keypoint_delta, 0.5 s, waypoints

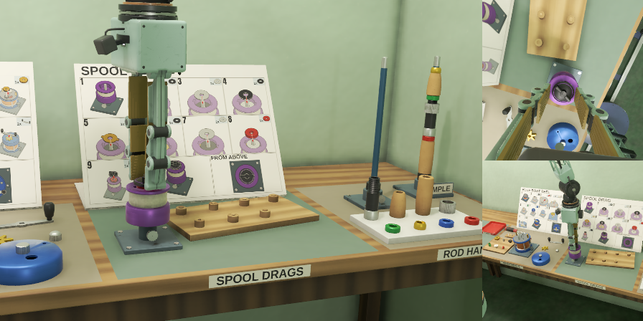R -143 264 1012, 0 100 0, 51 0 -86, 55. Camera 1170, 1 23 97, 100 -4 0

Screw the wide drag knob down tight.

R500500500512500482490500518
